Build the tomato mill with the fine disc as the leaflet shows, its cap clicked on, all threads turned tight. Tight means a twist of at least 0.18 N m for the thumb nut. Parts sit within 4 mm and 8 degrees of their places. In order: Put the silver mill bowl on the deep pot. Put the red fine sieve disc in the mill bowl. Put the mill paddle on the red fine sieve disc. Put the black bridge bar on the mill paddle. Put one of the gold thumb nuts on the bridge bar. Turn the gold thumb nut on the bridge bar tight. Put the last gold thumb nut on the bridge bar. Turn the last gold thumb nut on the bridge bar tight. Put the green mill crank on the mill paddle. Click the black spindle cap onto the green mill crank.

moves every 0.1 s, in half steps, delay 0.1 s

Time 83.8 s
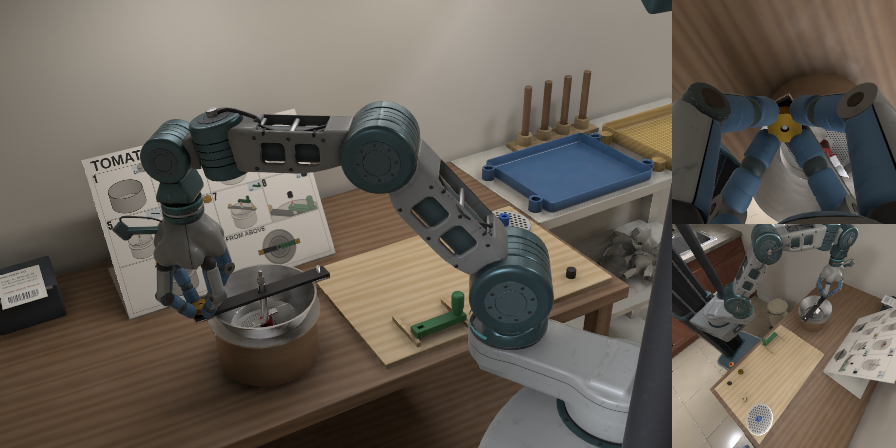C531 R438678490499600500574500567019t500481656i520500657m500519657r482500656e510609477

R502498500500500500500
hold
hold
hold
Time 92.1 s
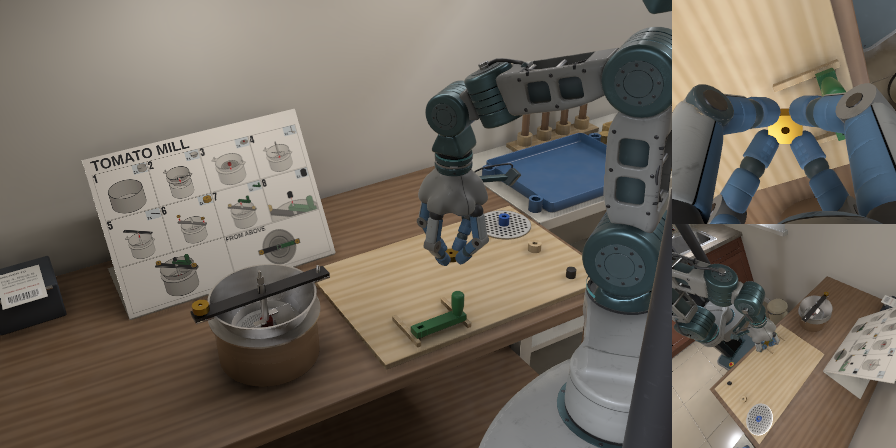C531 R537682524500600500440500420019t500482656i519500657m500521657r481500657e596593488

R379458473500420500500
R381458472500420502500e419512523
R379460471500420502500
R379462471500420502500
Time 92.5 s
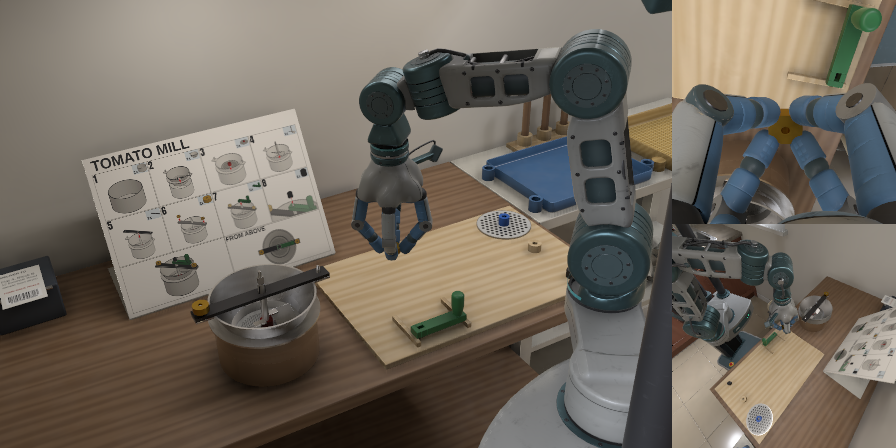C531 R511673518501600500494500400019t500482656i519500657m500521657r481500657e580594493

R381468472500422500500
R393478474500428500500
R416490481500444502500
R445506488500462502500
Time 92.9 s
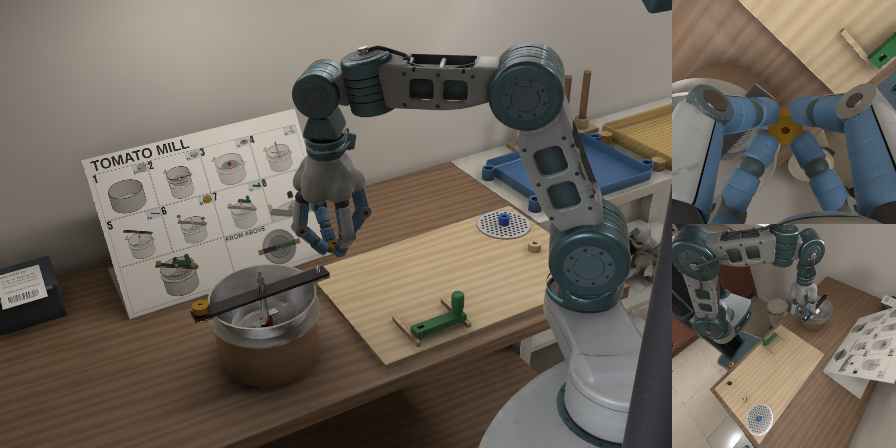C531 R488667512501600500546500411019t500482656i519500657m500521657r481500657e560598495

R473514494500480502500
R490510498
hold
hold
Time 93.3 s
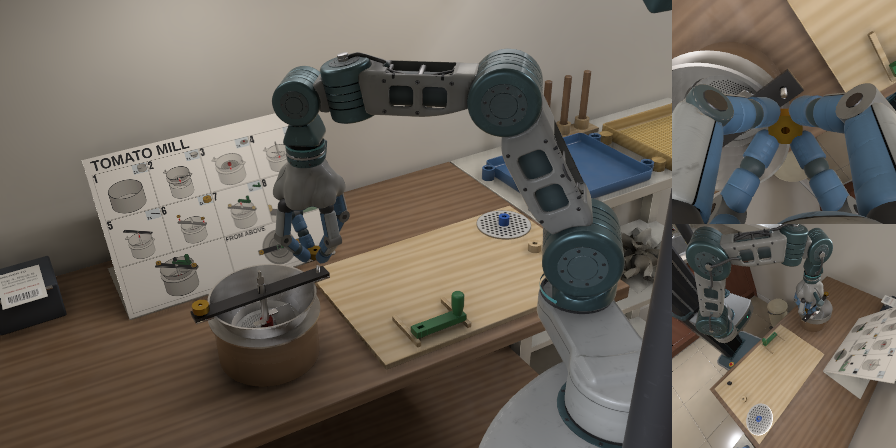C531 R482669511500600500557500418019t500482656i519500657m500521657r481500657e552600495

hold
R502500502500494500500
R501504504500480500500
R501508506500470500500
R501510506500468500500
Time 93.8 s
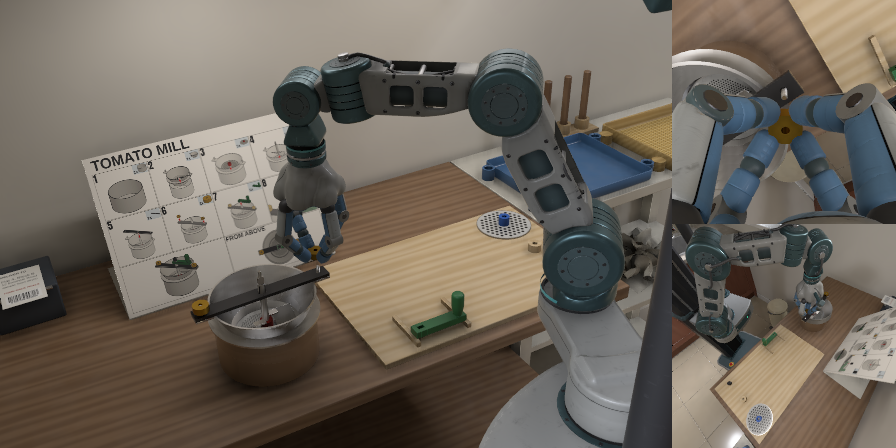C531 R483670512500600500562500422019t500482656i519500657m500521657r481500657e553600495

R501510506502468500500
R501510506502468500500
R501510506500468500500
R501510506500470500500
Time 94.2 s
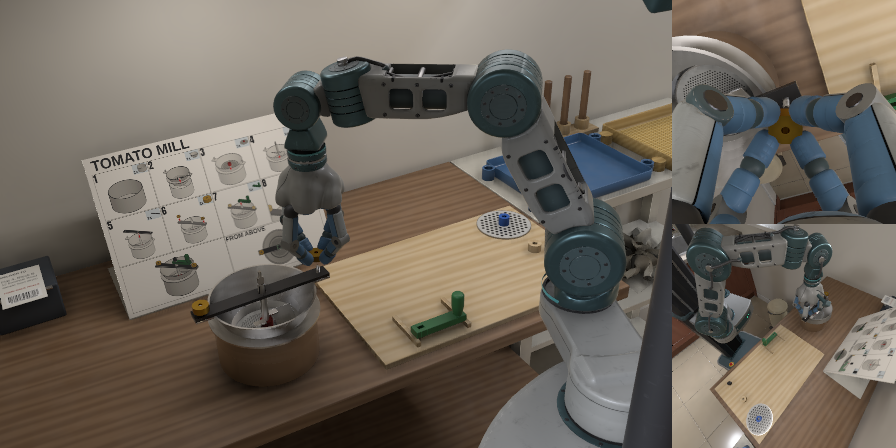C531 R483672513500600500579500438019t500482656i519500657m500521657r481500657e552601495

R499510504500474500500
R500510502500482500500
R500512502500490500500
R502512502
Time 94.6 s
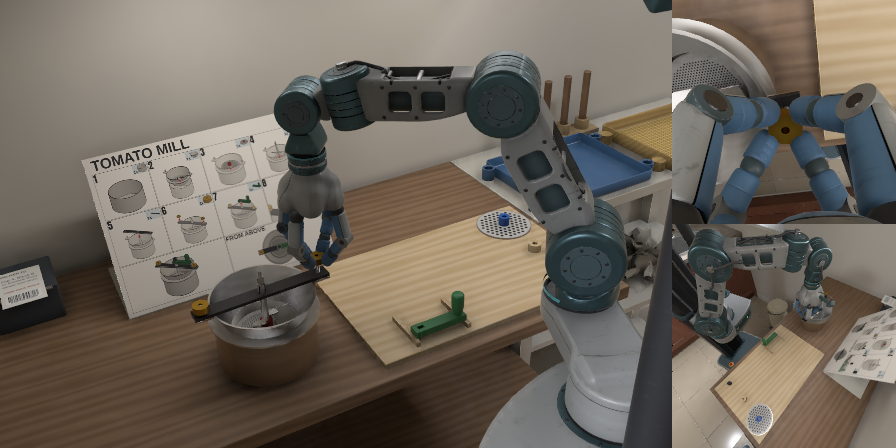C531 R482674514500600500589500454019t500482656i519500657m500521657r481500657e552601496

R500510500
R500510500
R500512500
R500508500
